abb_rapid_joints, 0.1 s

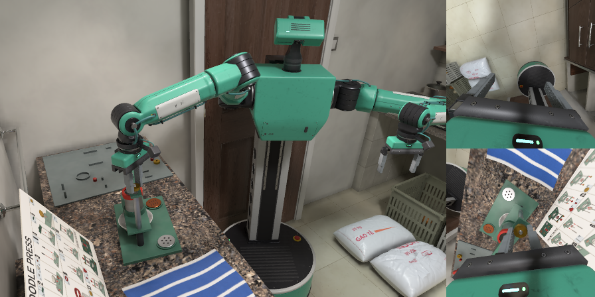R joints 120 -1 117 74 53 76 -123, 612 -573 240, 0 0 -100, 88 -47 0, 29. L joints 84 68 -72 126 96 -101 58, 448 318 188, 0 0 -100, 0 -100 0, 110. Torso joints 682. Base. Camera 1448 -392 814, -88 7 -47, 7 100 3
T_ROB_R: MoveAbsJ [120.1,-0.9,116.9,74.3,52.8,76.4,-123.3], vmax, fine, tool0;
T_ROB_R: g_MoveTo 28.7;
T_ROB_L: MoveAbsJ [84.4,68.2,-72.0,126.1,95.9,-101.5,58.2], vmax, fine, tool0;
T_ROB_L: g_MoveTo 110.0;
Set_torso [682.2];
Set_base [0.0,0.0,0.0];

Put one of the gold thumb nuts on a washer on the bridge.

T_ROB_R: MoveAbsJ [119.9,-0.9,117.0,74.4,53.0,76.0,-123.5], vmax, fine, tool0;
T_ROB_R: g_MoveTo 1.2;
